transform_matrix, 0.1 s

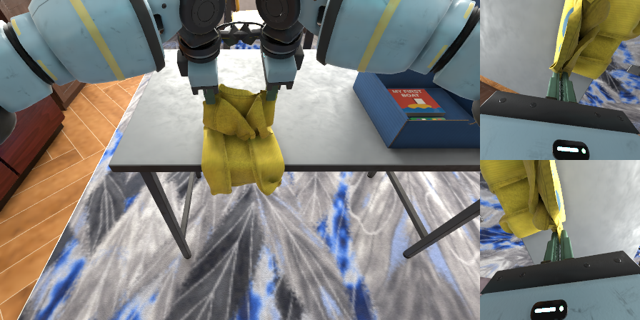R 674 -68 131, 30 0 -96, 95 8 30, 5. L 665 65 128, 29 0 -96, -95 -7 -29, 4. Base. Head 0 49. Camera 224 0 422, 66 0 -75, 0 -100 0
right matrix: -0.073 0.952 0.296 0.674 0.997 0.077 -0.002 -0.068 -0.025 0.295 -0.955 0.131; gripper: 0.005
left matrix: 0.067 -0.953 0.294 0.665 -0.997 -0.071 -0.001 0.065 0.021 -0.293 -0.956 0.128; gripper: 0.004
base: 0.000 0.000 0.000
head: -0.001 0.852

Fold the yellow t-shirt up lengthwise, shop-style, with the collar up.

right matrix: -0.073 0.958 0.277 0.684 0.997 0.077 -0.002 -0.068 -0.023 0.276 -0.961 0.135; gripper: 0.003
left matrix: 0.067 -0.957 0.283 0.675 -0.998 -0.070 -0.001 0.065 0.021 -0.283 -0.959 0.132; gripper: 0.002
